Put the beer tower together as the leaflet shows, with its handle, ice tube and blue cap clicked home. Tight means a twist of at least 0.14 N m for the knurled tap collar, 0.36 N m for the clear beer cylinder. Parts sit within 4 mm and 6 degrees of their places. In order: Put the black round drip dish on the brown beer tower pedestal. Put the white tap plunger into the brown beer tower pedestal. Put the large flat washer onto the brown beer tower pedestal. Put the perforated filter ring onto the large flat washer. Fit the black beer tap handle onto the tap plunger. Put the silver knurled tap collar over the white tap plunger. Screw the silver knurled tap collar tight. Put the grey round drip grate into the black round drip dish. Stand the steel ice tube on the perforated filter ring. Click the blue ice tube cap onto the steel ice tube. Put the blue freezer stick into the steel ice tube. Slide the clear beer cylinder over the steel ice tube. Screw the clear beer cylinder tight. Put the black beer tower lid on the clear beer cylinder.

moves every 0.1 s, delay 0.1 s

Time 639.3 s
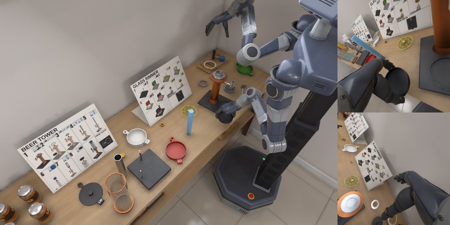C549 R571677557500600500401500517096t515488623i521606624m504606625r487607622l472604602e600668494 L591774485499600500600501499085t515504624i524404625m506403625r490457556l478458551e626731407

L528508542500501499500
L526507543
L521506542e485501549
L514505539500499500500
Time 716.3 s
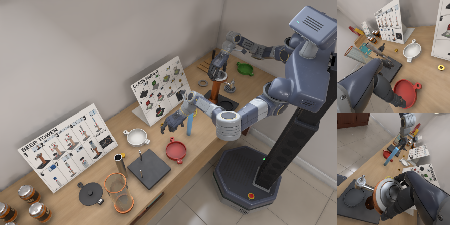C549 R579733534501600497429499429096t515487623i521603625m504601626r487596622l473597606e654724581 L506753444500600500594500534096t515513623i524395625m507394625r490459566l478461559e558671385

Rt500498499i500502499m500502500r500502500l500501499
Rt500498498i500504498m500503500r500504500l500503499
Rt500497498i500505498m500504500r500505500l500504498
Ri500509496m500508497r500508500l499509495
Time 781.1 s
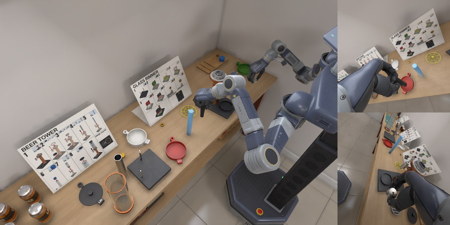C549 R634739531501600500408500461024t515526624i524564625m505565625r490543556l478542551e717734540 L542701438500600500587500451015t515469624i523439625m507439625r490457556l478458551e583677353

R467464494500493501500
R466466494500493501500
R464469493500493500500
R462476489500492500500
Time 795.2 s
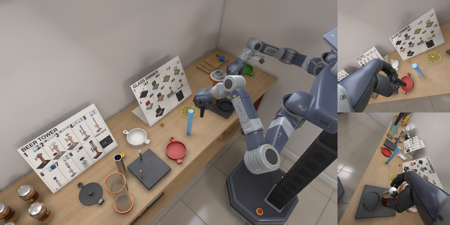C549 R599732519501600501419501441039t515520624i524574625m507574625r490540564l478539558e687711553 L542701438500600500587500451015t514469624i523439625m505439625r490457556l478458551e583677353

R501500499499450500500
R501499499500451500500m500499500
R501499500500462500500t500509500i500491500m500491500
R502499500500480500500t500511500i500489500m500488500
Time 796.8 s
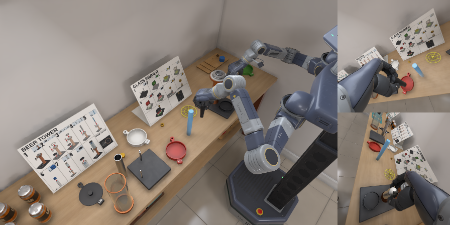C549 R599732519501600500401501483024t514527624i524566625m506566625r490540560l479540554e690710554 L542701438500600500587500451015t514469624i523439625m505439625r490457556l478458551e583677353

R502499500501550500500r500501498l500501498
R502499500501549500500i499490497e463491490
R502499500501538501500t501508498i499495499m500495499
R502499500501520500500t499500500i499500500m500501500r500500501l500499501
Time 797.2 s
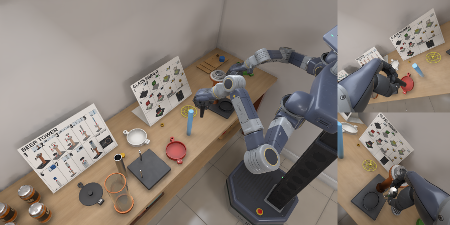C549 R599732519501600500417501555025t514527624i524566625m506567625r490541557l479541552e679708551 L542701438500600500587500451015t514469624i523439625m505439625r490457556l478458551e583677353

R502499500500505500500t500498500i500502500m500502500
R502499500500495500500t500497500i500503500m500503500
R502499500500481500500t500497500i500504500m500503500
R502500500499466499500t500495500i500505500m500505500r500500502l501500502e528501511
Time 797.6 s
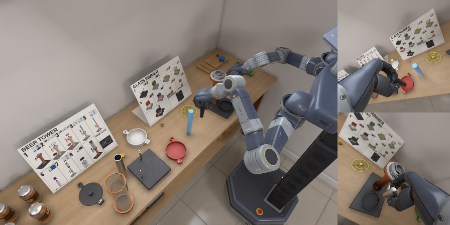C549 R599732519500600500425500566029t514525624i524569625m506569625r490541558l478540553e675707550 L542701438500600500587500451015t514469624i523439625m505439625r490457556l478458551e583676353

R502500500499457499500t501496500l500500503
R501499501499453500500r499501504
R501499500499451501500r499500504
R501499500499450501500l500500502
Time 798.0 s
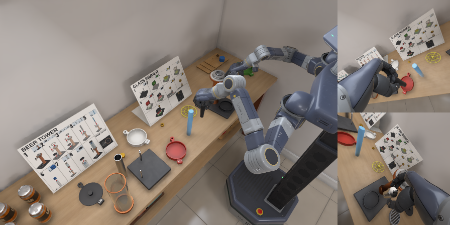C549 R599732519502600501401502512038t515520624i524573625m506574625r490541561l478540555e687709554 L542701438500600500587500451015t514469624i523439625m505439625r490457556l478458551e583677353

R501500500499450501500r500500502
R501499500499451500500r500500502
R501499500499451500500l501500502e477491497
R501499500499450500500
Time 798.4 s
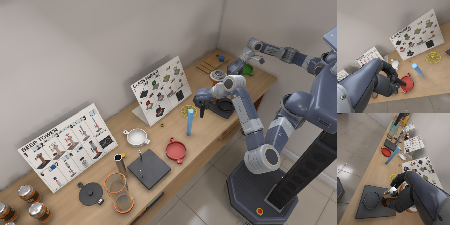C549 R599732519502600501419502441039t515520624i524574625m506574625r490541564l478540557e687710553 L542701438500600500587500451015t514469624i523439625m505439625r490457556l478458551e583677353

R501499500499450500500r500499501
R501500499499450500500i500499500m500499500l500499501
R501499499500462501500t500509500i500491500m500491500
R501499500500481501500t500511500i500488500m500488500e484490494
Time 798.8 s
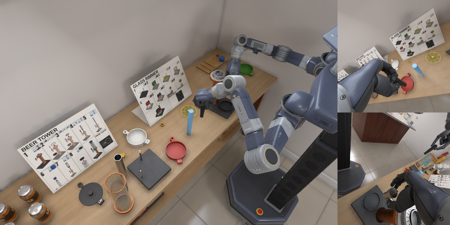C549 R599732519501600500482500402039t515520624i524573625m506574625r490540566l479539559e672704549 L542701438500600500587500451015t514469624i523439625m505439625r490457556l478458551e583677353

Rt500511500i500489500m500488500
R503500500500502500500t500497500i500497500m500498500
R503500500501516500500t501507498i499496499m500497498
R502501501501535500500t502516495i498494497m500494496r500500497l501501498
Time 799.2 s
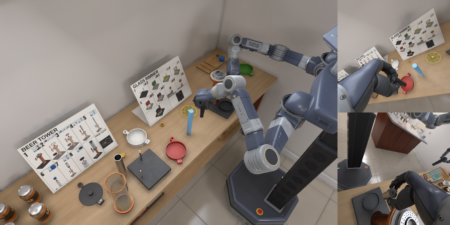C549 R599732519500600500497500400026t514524625i524565626m506565627r490540566l478539559e668702548 L542701438500600500587500451015t514469624i523439625m505439625r490457556l478458551e583677353

R502501502501547500500t503523494i498492497m499491496l501501497e538514513
R502500501500550500500t503521494
R502500500500550501500i499489497m499489496r500500497l501501498
R502500500500550501500l501501498
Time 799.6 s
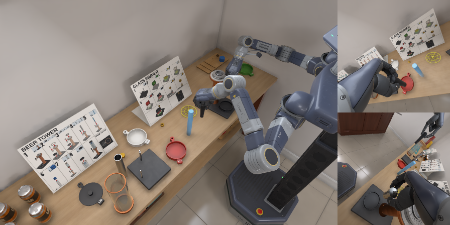C549 R599732519501600501440501420024t515527624i524566625m506566625r490540563l479540557e682707553 L542701438500600500587500451015t514469624i523439625m505439625r490457556l478458551e583677353

R502500500501550500500r500500497l500500498e518498505
R502500500501550500500i498489497r500500497l500500498
R502500500501550501500
R502500500501550501500r500501497l500501498
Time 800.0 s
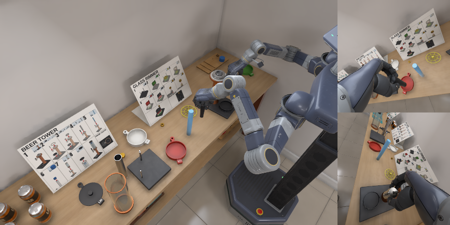C549 R599732519502600500401502483024t515527624i525565625m506566625r490540560l479540554e690708555 L542701438500600500587500451015t514469624i523439625m505439625r490457556l478458551e583677353

R502500500501550501500e471491495
R502500500500550500500
R502499500500538500500t501518495r500501499l500501498
R502499500501517500500
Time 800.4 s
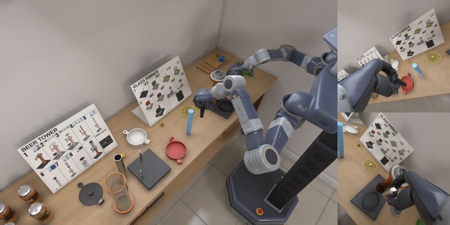C549 R599732519501600499416501555024t515527624i524566625m506566625r490541557l478541552e679705552 L542701438500600500587500451015t514469624i523439625m505439625r490457556l478458551e583677353

R502499500501504500500
Rr500501499
hold
R502499500500501500500t501509498i499495499m500495498
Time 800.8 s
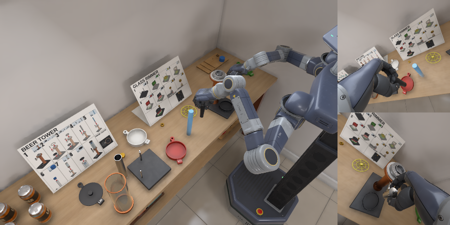C549 R599732519501600500426500567024t515527624i524565625m506566625r490542557l478542551e675705551 L542701438500600500587500451015t514469624i523439625m505439625r490457556l478458551e583677353

R502499500500503500500t500499500i500501500m500501500r500499501
R502499500500501500500t500498500i500502500m500502500
R502500500500495500500t500497500i500503500m500503500
R502500500500482500500t500497500i500503500m500503500e516498507
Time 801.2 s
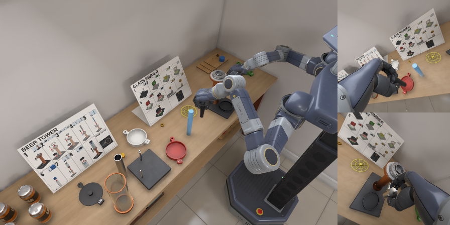C549 R599732519501600500427500568028t515525624i524567626m506568626r490541557l478542551e675705551 L542701438500600500587500451015t514469624i523439625m505439625r490457556l478458551e583677353

R502500500500467500500t500495500i500507500m500506500r500500502l500499502
R502499500499457500500t500496500i500505500l500499503
R502499500499452500500r500499506l501498506
R501499500499450501500i499501500r500499504l500499504
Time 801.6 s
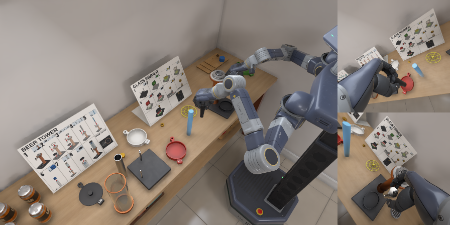C549 R599732519502600500405502531038t515520624i524573626m506573626r490541558l478541552e685706554 L542701438500600500587500451015t514469624i523439625m505439625r490457556l478458551e583677353

R501499500499450501500
R501499500499451500500r500500502l500500502
R501499501499451500500m501500500r500500502e487497498
R500499500499450501500
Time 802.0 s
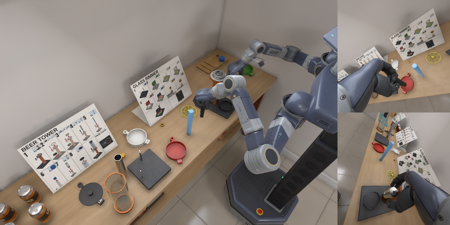C549 R599732519502600501410502457040t515520624i524574626m506574626r490540563l478540557e689708554 L542701438500600500587500451015t514469624i523439625m505439625r490457556l478458551e583677353

R501499500499450501500r500500502l501500501
R501499499499450500500
R501499500500451500500i500498500m500499500r500500502l501499502e458483487 Lt504469487i498518492
R501499500500462500500t500509500i500490500m500490500
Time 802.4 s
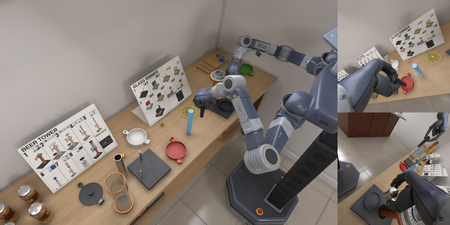C549 R599732519501600500464501407040t515519624i523574626m507574626r490540565l479540558e677705551 L542701438500600500587500451015t514469624i523439625m505439625r490457556l478458551e583677353

R501499499500480500500t500512500i500487500m500487500
Ri500491500m500488500
R503500501500502500500t501500500i500498499m500499499 Li495515494
R503500501500517500500t501508498i499495498m499497498r500500499l500500499e515504507
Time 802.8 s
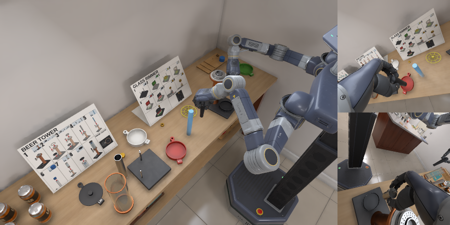C549 R599732519501600500499500400026t515524625i524565626m507565627r490540566l479539560e668701548 L542701438500600500587500451014t515469624i526441624m505439625r490457556l478458551e583677353

R502501501501536500500t502516495i499492497m499493496r500500497l500500497 Lt504472489i496514494m500514493
R502500501501547501500t503522494i498490497m499489496 Lt503478493i498512495m501511495
R502500501500550501500t503520494r500500497l501500497e539513511
R502500500500550501500i498488497m500488496r500500497l501501497
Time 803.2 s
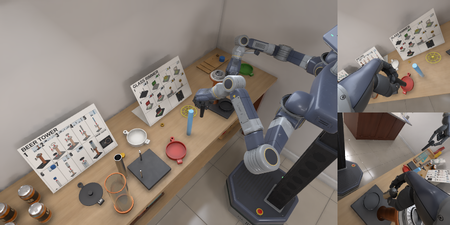C549 R599732519501600501456501410025t514526624i524565625m506566626r490540564l479539557e679705552 L542701438500600500587500451015t515469624i524440624m505439625r490457556l478458551e583676353

R502500500501550500500 Lt503477492i497511496
R502500500500550500500r500500497l500500498
R502500500500549501500r500500497l500500498e509494504
R502500500501549501500
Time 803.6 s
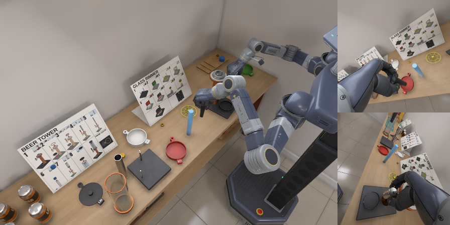C549 R599732519502600500407502464025t514526624i524565626m506566626r491540561l479540555e690707555 L542701438500600500587500451015t515470625i524440624m506439625r490457556l478458551e583677353

R503500500501550501500r499501497l500501498
R502500500501550501500 Lt503476491
R502500500501550500500e462490491
R502499500500540500500t501510498i499494498m500494498 Lt503475491i498513495m499512495
